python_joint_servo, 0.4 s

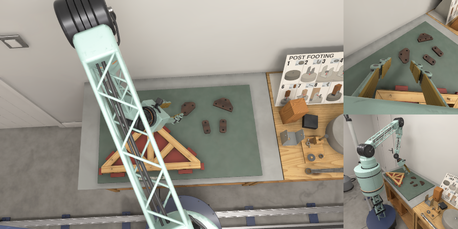R joints -19 63 137 48 -46 26, 610 2 107, 37 -44 -81, -76 -65 1, 74. Torso joints 340. Base. Camera 137 -9 1408, 33 1 -94, -7 -100 -4
arm.servo_j([-0.323, 1.105, 2.394, 0.837, -0.811, 0.454])
arm.gripper.move(0.074)
torso.move(0.340)
base.move(0.000, 0.000, 0.000)

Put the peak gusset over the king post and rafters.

arm.servo_j([-0.194, 1.135, 2.347, 0.761, -0.842, 0.410])
